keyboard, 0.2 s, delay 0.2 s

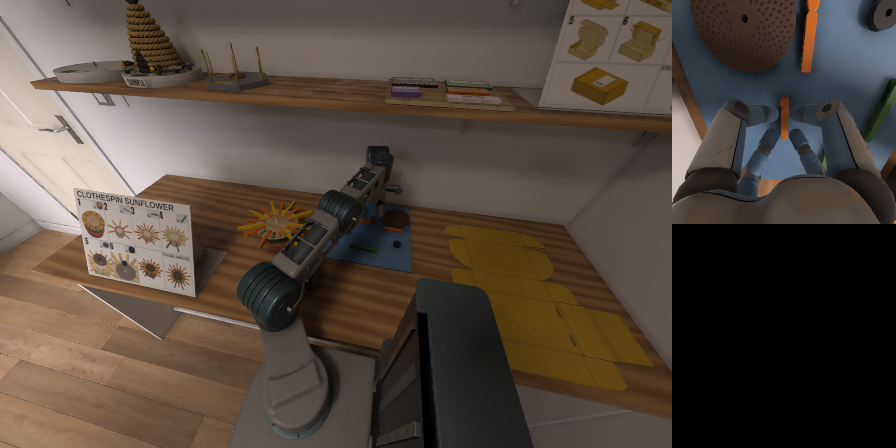R 138 621 701, 0 100 0, -85 0 -53, 28, tips 0 -23 157, 24 0 157, 0 24 157, -24 0 158. Base. Head -78 44. Camera 675, 0 69 72, 100 0 0

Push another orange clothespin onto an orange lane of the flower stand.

> f12 x9 thumb 0 2 0
